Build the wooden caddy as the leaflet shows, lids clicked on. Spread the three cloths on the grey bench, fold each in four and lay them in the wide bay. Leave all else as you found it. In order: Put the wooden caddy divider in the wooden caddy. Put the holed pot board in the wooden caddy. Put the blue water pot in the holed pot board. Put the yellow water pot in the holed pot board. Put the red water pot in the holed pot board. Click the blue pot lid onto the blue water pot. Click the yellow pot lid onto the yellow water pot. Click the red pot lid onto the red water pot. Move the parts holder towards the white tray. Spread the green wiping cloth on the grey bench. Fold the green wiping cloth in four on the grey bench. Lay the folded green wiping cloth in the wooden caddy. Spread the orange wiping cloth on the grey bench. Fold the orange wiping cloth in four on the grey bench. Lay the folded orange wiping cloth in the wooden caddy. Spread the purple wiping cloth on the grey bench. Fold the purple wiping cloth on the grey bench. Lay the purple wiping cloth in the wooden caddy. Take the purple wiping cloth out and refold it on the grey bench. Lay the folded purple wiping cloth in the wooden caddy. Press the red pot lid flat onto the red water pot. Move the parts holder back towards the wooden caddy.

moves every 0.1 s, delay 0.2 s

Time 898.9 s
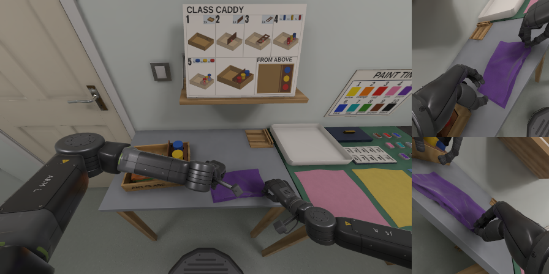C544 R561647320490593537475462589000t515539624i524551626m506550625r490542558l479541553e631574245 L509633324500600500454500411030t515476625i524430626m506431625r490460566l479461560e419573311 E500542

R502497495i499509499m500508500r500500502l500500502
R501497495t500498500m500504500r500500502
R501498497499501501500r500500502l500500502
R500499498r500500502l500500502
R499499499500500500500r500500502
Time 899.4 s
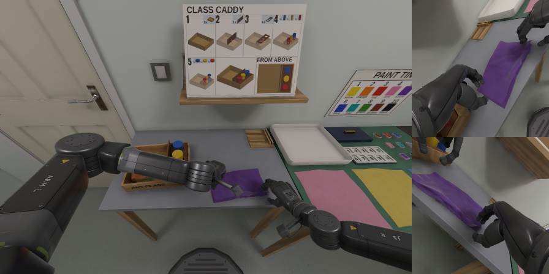C544 R562647317490593537475462589030t515524624i523569625m506570625r490541563l478539557e632572244 L509633324500600500454500411030t515476625i524430626m506431625r490460566l479461560e419573311 E500542

hold
Rr500499501
Rr500499501
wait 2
R500496500498497499500
R501493500497494498500
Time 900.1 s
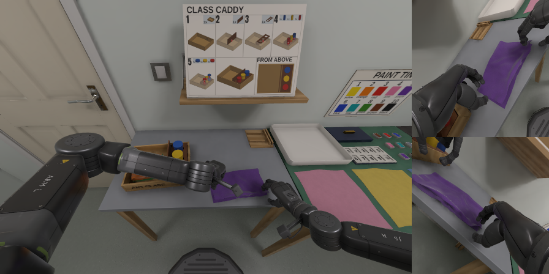C544 R562647317490593536476462590031t515524624i523570625m506570625r490540566l478539559e632572244 L509633324500600500454500411030t515476625i524430626m506431625r490460566l479461560e419573311 E500542

R501489500495490498500
R501487500494488497500
R502487500494487497500
R502488500494486497500
R502490500495486497500
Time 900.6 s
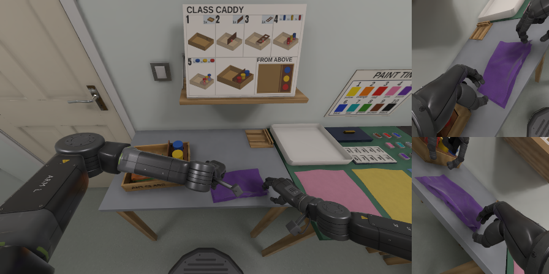C544 R563643317489596527461470587031t515524624i523570625m506570625r490540566l478539559e633566242 L509633324500600500454500411030t515476625i524430626m506431625r490460566l479461560e419573311 E500542

R501490501497486497500
R502492501498486497500
R502492501498486497500
R502492501498486496500
R502493501499486496500
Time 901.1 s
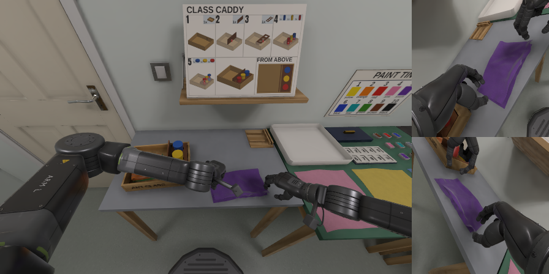C544 R565638317488598518440479577031t515524624i523570625m506570625r490540566l478539559e634560241 L509633324500600500454500411030t515476625i524430626m506431625r490460566l479461560e419573311 E500542

R501494501499485497500
R501493502498485497500
R501493502498485496500
R502494502498485496500
R503495503499485496500
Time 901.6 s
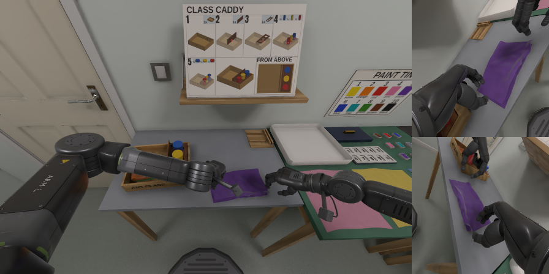C544 R566635318491599513421485559031t515524624i523570625m506570625r490540566l478539559e634559243 L509633324500600500454500411030t515476625i524430626m506431625r490460566l479461560e419573311 E500542

R503494504499485497500
R503495503498485497500
R503496504498485496500
R502498504499487497500
R501498503500491498500
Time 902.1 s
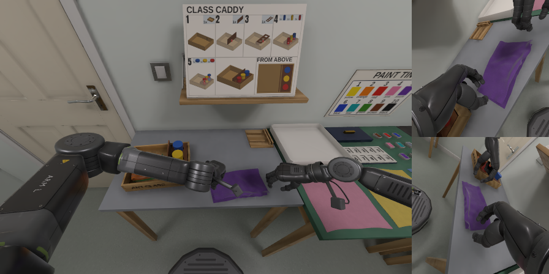C544 R568633319494599508408491539031t515524624i523570625m506570625r490540566l478539559e633561247 L509633324500600500454500411030t515476625i524430626m506431625r490460566l479461560e419573311 E500542

R501499501500495498500
hold
R499499499
hold
hold
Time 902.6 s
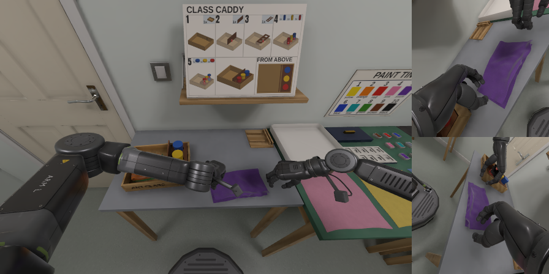C544 R569633320497600507403495525031t515524624i523570625m506570625r490540566l478539559e632563251 L509633324500600500454500411030t515476625i524430626m506431625r490460566l479461560e419573311 E500542

hold
R499499500500499500500t500503500i500497500m500496500 L503499502500503500500t500496500i500505500m500504500
R498500500500497500500t500504500i500496500m500495500 L506499505500506500500t500495499i499502499m500502499r500500499
R496500500500496500500t500504500i500496500 L508499507500508500500t501491498i499504499m500504499r500500498l500499498e504493503
R496500500500496499500t500503500i500499500m500499500e499499506 L509499508500508500500t500499500i500501500m500501500r499500500l500499500
R496500500501496499500t500501500i500499500 L510499509500509499500t500497500i500503500m500502500r499500500l500500499
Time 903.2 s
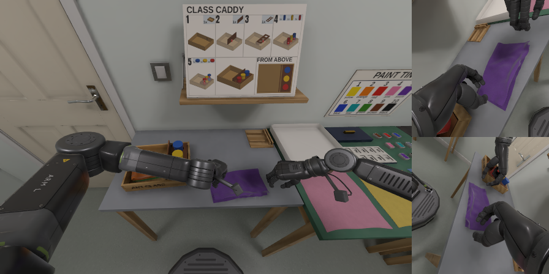C544 R569633321496600507403495524025t515526624i523567625m506566625r490540566l478539559e632563251 L510633325500600500451500413024t515473624i524433625m506433625r490460566l479461560e419572312 E500542

R496500501501495499500t500502500i500499500m500498500 L511498510499510499500t500493498i500504499m500504499r500500497l500500498
R495501500501494499500t500507498i500496499m500496499r500501498l501500499 L512498511500512499500t500501500i500499500m500501500r500500501l500500501
R495500501501494499500t499500500i501500500m500500501r500501500l501500501 L513498511500512499500t500504501i500499501
R495500500501494500500m500502500r500500501 L514499511500512499500r500500502
R495500500501494500500t500496501 L514499511499513499500
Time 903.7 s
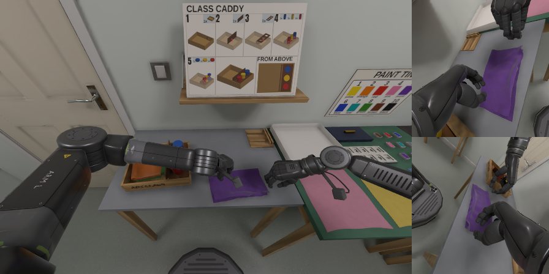C544 R567633321497600508401496514015t515533623i523563625m506563625r490541565l479539559e631563254 L517632330500600499434500424016t515467623i524436625m506436625r490460565l478461559e422569313 E500542

R495501500501494499500 L514499512499514499500
R495501500501494499500 L515499513500514499500e514490504
R495501501501494499500 L516498513500514499500
R495501501501493499500 L516498513500514499500
R495501500501493499500 L517499512499514499500
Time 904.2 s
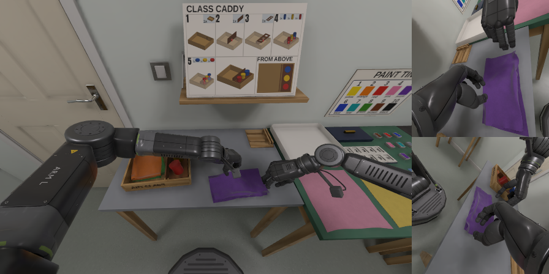C544 R565634321497600509400497503021t515529624i524565625m506565625r490540567l479539560e630565257 L525632337501600498418499442020t515470624i523436626m506436625r490460566l478461560e427566315 E500542

R494501500501494499500 L517500511500513499500
R495501500500496499500 L519501508500511499500
R495501499500497500500 L519503504500509500500
R496502499500498500500 L521504502501508500500
R496502499500498500500 L520504502501507500500
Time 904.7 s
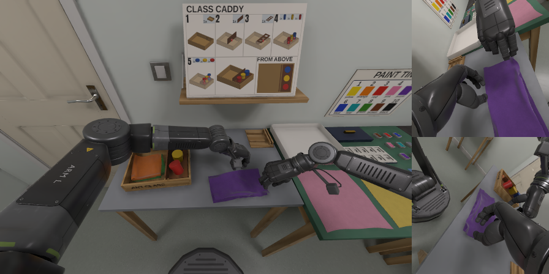C544 R563635322498600510400498493021t515529624i524565625m506565625r490540567l479539560e629566261 L535633342501600496408499462020t515470624i523436626m506436625r490460566l478461560e437565316 E500542

R496502500500498499500 L520504503500507499500
R495502500500498499500 L519504503500507499500
R495502500500498499500 L519504503501507500500e524516494
R496502499500498500500 L518504502501507500500
R496502499501498500500 L517504502500507500500
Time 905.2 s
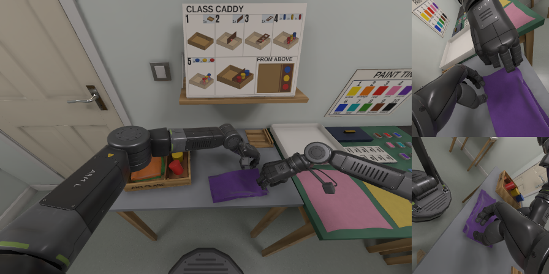C544 R561637322498600509401499489021t515529624i524565625m506565625r490540567l479539560e628567263 L545636344501600496403500474020t515470624i523436626m506436625r490460566l478461560e449570314 E500542

R496502499 L516503502500506500500
R497504499500499500500 L513505501500505500500
R497506500500499500500 L510507501501503500500
R498508501 L506510500
R498509501 L504511499
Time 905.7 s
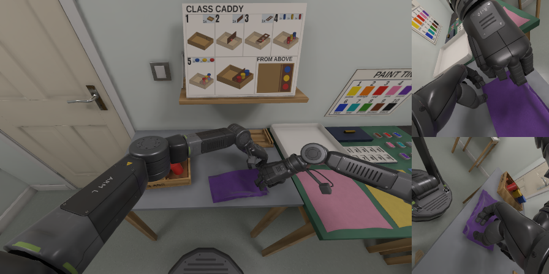C544 R559639322498599510401499487021t515529624i524565625m506565625r490540567l479539560e627568265 L554639345500600496401499485020t515470624i523436626m506436625r490460566l478461560e461576311 E500542

R499509500 L502511499
R499508500 L502509498
L500505498
hold
R499499499
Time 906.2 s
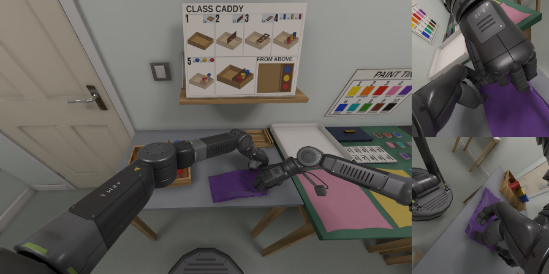C544 R559644323498599510401499486021t515529624i524565625m506565625r490540567l479539560e626571266 L556644345500600497401499486020t515470624i523436626m506436625r490460566l478461560e465579308 E500542

hold
R499499499
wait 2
R498500499 L498500499
R498501499 L498501499500501499500
R498503499 L498503499
R498503499500499499500 L498503499
R497503499 L498503498
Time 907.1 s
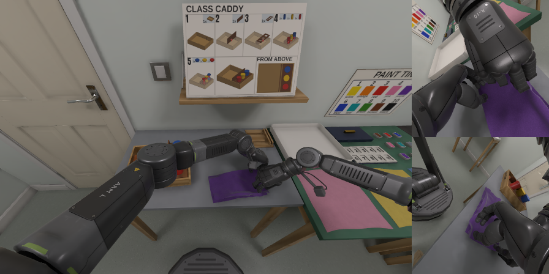C544 R559645323498599510401499486021t515529624i524565625m506565625r490540567l479539560e625571266 L556645345500600497401499486020t515470624i523436626m506436625r490460566l478461560e465580308 E500542

R498502499 L498502498
hold
hold
R499499499
hold
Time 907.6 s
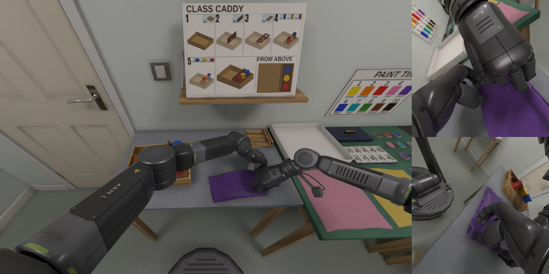C544 R558647323498599510401500485021t515529624i524565625m506565625r490540567l479539560e625572267 L555647345501600497401500486020t515470624i523436626m506436625r490460566l478461560e465581308 E500542

hold
R499500499 L499500499
R499502499 L499502499
R499504500 L499503499
R499504500 L499503499
R499504500 L500502499
R499504499 L500502498
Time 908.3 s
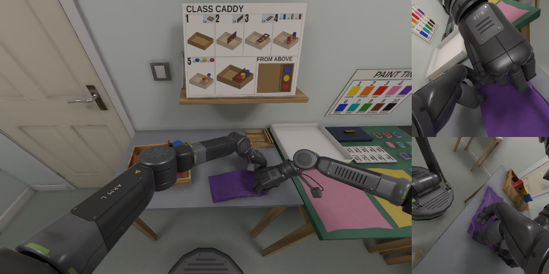C544 R558648323498599510401500485021t515529624i524565625m506565625r490540567l479539560e625572267 L555648345501600497401500486020t515470624i523436626m506436625r490460566l478461560e465582307 E500542

R499504499
Ri499501501 L499501499
R500502500 Li500499500m500499501
L499502500
R500502500
hold
